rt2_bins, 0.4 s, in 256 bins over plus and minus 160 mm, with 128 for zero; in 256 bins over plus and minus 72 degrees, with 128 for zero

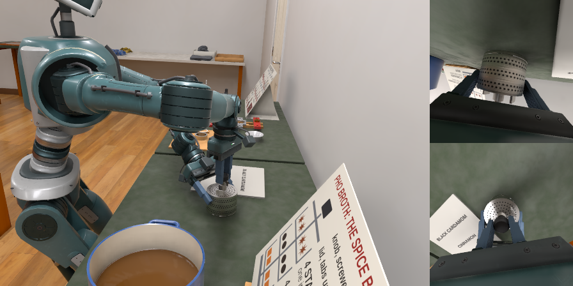R 413 -236 108, 0 -1 -100, -79 -62 0, 30. L 410 -231 48, 35 -79 -50, 92 39 1, 88. Base. Camera 100 -1020 531, 32 88 -36, 95 -32 4

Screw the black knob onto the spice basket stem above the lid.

0 128 128 128 128 127 42 204 128 128 128 128 128 128 70 128 128 128
